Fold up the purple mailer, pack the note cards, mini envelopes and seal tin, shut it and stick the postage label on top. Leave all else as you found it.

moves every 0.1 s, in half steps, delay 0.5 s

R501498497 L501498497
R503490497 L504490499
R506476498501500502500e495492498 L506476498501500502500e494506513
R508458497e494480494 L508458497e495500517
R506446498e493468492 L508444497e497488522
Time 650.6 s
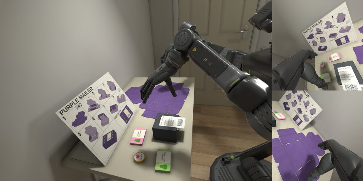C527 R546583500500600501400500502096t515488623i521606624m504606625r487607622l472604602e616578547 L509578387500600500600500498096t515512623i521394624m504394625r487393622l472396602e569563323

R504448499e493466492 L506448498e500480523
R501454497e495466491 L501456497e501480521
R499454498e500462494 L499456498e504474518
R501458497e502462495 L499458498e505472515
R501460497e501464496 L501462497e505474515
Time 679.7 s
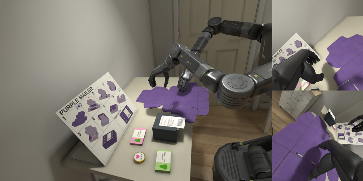C527 R567631497477596516452503412096t515488623i521601626m504606625r488607622l472603603e636539553 L516597454495600503590505456045t515483625i521423626m504423625r488422622l472420609e570571373

R506498457511526519500 L466488542499484473500
R508498450514528521500 L471492538497482474500
R509498442520534525500 L487494522
R510502435522536526500 L498496505501496496500
R509516442518530521500
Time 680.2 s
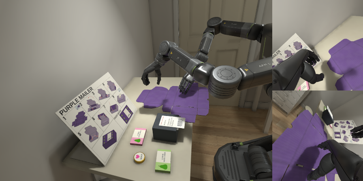C527 R569632490470592524440501420096t515488623i521601626m504606625r488607622l472604602e635550555 L507594461504600501592497461045t515483625i521423626m504423625r488422622l472420609e568566388

R505530460514522514500
R503536484e479532459
R504530499503502508500
R508514505499498522500
R513504502498496537500
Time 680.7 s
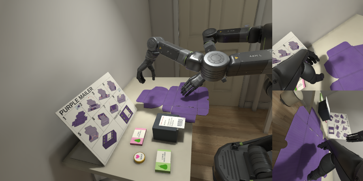C527 R570632476462580546420497440096t515488623i521601626m504606625r488607622l472604602e621565539 L503593467519598502594482470045t515483625i521423626m504423625r488422622l472420609e568561402

R514502503497494544500
R512502504495492540500i501505498
R508502504496494525500t504501501i501506498e506518504
Rt505501501i501507498
hold
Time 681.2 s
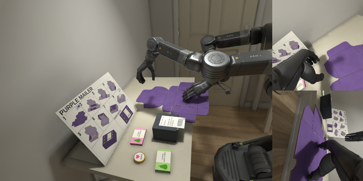C527 R571637473455573551418487445096t512488622i520601626m504606625r488607622l472605602e619573534 L503593467519598502594482470045t515483625i521423626m504423625r488422622l472420609e568561402

Rt506500500i501505498
Rt506501500i501502499
Rt507501500
Ri501500500 L504498499
Rt507501500i500499500 L503496497
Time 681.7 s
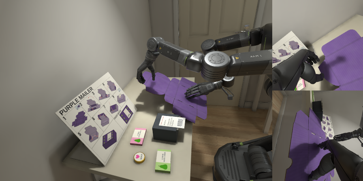C527 R572637473437562547425468443096t512488623i521606624m504606625r488607622l472605602e620577535 L503593467519598502594482470045t515483625i521423626m504423625r488422622l472420609e568561402

Rt507502500i500498501
Rt508502500i500497501
Rt510503501
Rt509504501i500497501
Rt510504501i500497501
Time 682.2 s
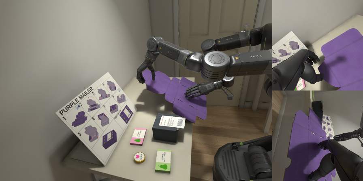C527 R572637473437562547425468442096t513488622i522609623m504606625r488607622l472605602e620577535 L503593467519598502594482470045t515483625i521423626m504423625r488422622l472420609e568561402

Rt509504501i500496501
hold
Ri500495501
Ri500494502
Ri500491503
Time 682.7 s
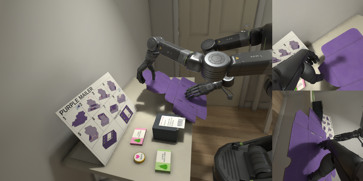C527 R572636473437562547425468442096t515488622i521608623m504606625r488607622l472605602e620577535 L503593467519598502594482470045t515483625i521423626m504423625r488422622l472420609e568561402

Ri500489504
Rt508503501i500491503
hold
hold
Rt508504501i501500500
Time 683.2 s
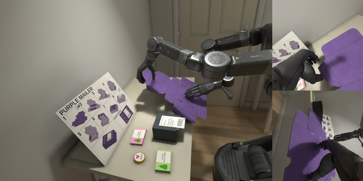C527 R572636473437562548425468442096t515488622i521605624m504606625r488607622l472605602e620577535 L503593467519598502594482470045t515483625i521423626m504423625r488422622l472420609e568561402

Rt507504501i501503499
Ri501505499
Ri501506498
Ri501507498
Ri502508497
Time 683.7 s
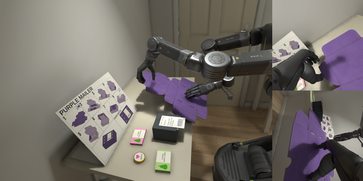C527 R572636473437562547425468442096t514487622i520596627m504606625r488607622l472605602e620577535 L503593467519598502594482470045t515483625i521423626m504423625r488422622l472420609e568561402

Rt506503501i502509497
Ri502508497
Ri502508497
Ri501507497
Rt505503500i501507497
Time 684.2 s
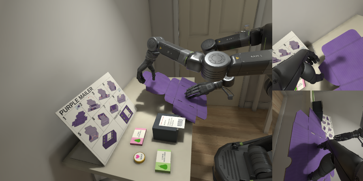C527 R572636473438562548425468442096t515488622i520600626m504606625r488607622l472605602e620577535 L503593467519598502594482470045t515483625i521423626m504423625r488422622l472420609e568561402

hold
Ri501506497
Rt505503501
hold
hold
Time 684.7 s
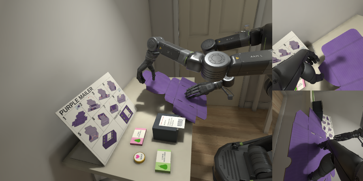C527 R572636473438562548425468442096t514488622i521605625m504606625r488607622l472605602e620577535 L503593467519598502594482470045t515483625i521423626m504423625r488422622l472420609e568561402

hold
hold
hold
hold
hold
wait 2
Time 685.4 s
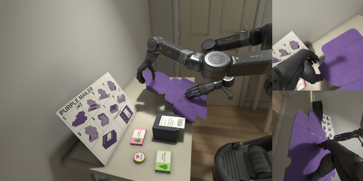C527 R572637473438562548425468443096t514488622i521606624m504606625r488607622l472605602e620577535 L503593467519598502594482470045t515483625i521423626m504423625r488422622l472420609e568561402

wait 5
Ri500504498
hold
hold
hold
hold
Ri501504499
hold
hold
Ri501501500
Ri501500500 L498504501
Ri501499501 L489524506499500498500
Ri501498501 L483546511499500496500
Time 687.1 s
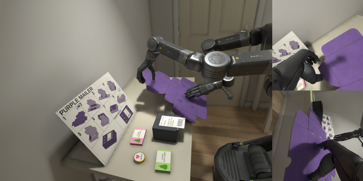C527 R572637473438562548425468442096t514489622i521608623m504606625r488607622l472605602e620577535 L503593467519598502594482470045t515483625i521423626m504423625r488422622l472420609e568561402

L481554513499498496500
L490548508
Ri500497501 L512536498499500498500
L529524487
Ri500497501 L533508484
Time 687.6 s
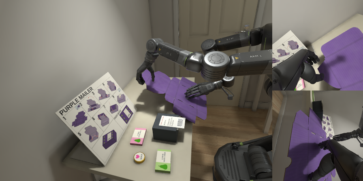C527 R572637473438562548425468443096t514488622i521609623m504606625r488607622l472605602e620577535 L501598468521598501594481470045t515483625i521423626m504423625r488422622l472420609e569562405

Ri500497501 L529496485501500502500e494510455
Ri500497501 L524484489501500504500
Ri500496501 L522476490
L519472489501500502500i500500499
L516472490501500502500
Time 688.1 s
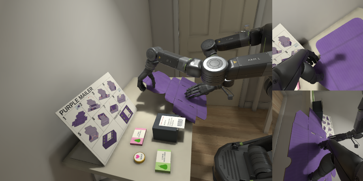C527 R572637473438562548425468443096t514488622i521607623m504606625r488607622l472605602e620577535 L504607467522598501593479471045t515483625i521423626m504423625r488422622l472420609e569568402

Ri501496502 L511482494501500502500
Li500501500
hold
hold
hold
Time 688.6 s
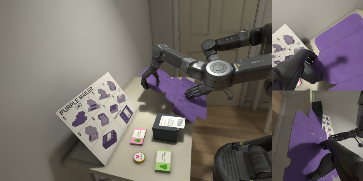C527 R572636473437562547425468442096t515489622i521607623m504606625r488607622l472605602e620577535 L509601464519598502594482471045t515483625i521423625m504423625r488422622l472420609e568568394

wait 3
Ri502496501
hold
hold
Li500502501
hold
hold
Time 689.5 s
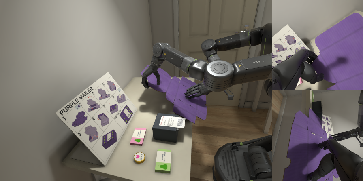C527 R572636473437562547425467442096t515489622i521606624m504606625r488607622l472605602e620577535 L509601464519598502594483471045t515483625i521423625m504423625r488422622l472420609e568568393

hold
Ri501494501 Li500502499
Ri501493502 L502498499
Ri501491502
Ri501490503
Ri501488503
R498506505503502497500i501488503
R496508506508506487500i501488503 L502504499
R491510505515508476500e500508494 L502512499
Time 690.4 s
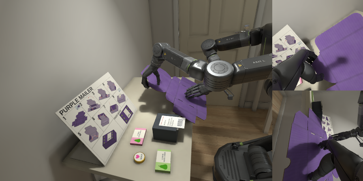C527 R572636473437562547425467442096t515489622i521606624m504606625r488607622l472605602e620577535 L509601464519598502594483471044t515483625i521424625m504423625r488422622l472420609e568567393

R493510505513508478500e504514499 L504518499
R496510508506504487500i501489503 L504516501
L504510501i499501500
Ri502490502
hold
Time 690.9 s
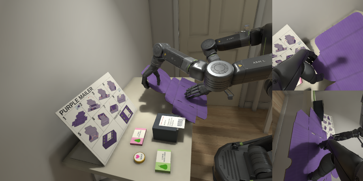C527 R572636472443564551422475443096t516489622i521602625m504606625r488607622l472605602e619577534 L509602464519598502594482471045t515483625i521424625m504423625r488422622l472420609e568568393

Ri502491502 L503498501i500503500
hold
hold
Li500504500
Ri503490502
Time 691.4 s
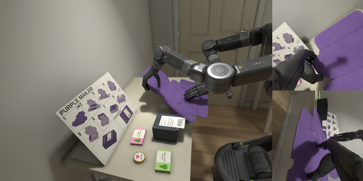C527 R571637472446565553420480443096t516489622i520601625m504606625r488607622l472605602e620578534 L510605464519598502594483471045t515483625i520422625m504423625r488422622l472420609e568570392

Li501504500
hold
hold
Li500504500
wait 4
Li500504499
hold
hold
R496512508513504478500e497508492 L515500499
R494514506523506464500e491506482 L525500493
R496514506521504469500i503490502 L530500489i500502500
R500512506509502484500 L532496488
R503510509504502492500t501502500 L544482486i499501500
Rt499500500 L557470482499500496500
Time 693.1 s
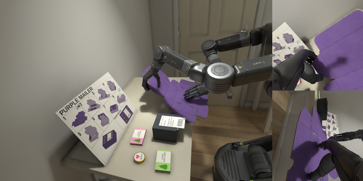C527 R571637472447565554420481444096t517489622i521601625m504606625r488607622l472605602e620579533 L510605464519598502594483471044t515483625i521424625m504423625r488422622l472420609e568570392

Rt499501500i504491502 L566462476497500492500
L571462474497500491500i500502500
Rt498499501 L575468473496500489500e501488468
Rt498497500 L579474471495500487500
Rt498497500i505491502 L579486471496502489500i500502500
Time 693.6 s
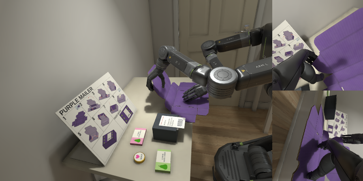C527 R570637472457567561417498444096t518491622i520600625m504606625r488607622l472605602e619579531 L518603460519598502594483471044t515483625i521424625m504423625r488422622l472420609e569571384

L579494471497502491500
L581506471497500492500
L579514471498500494500
L575522473i501501500
L570528475
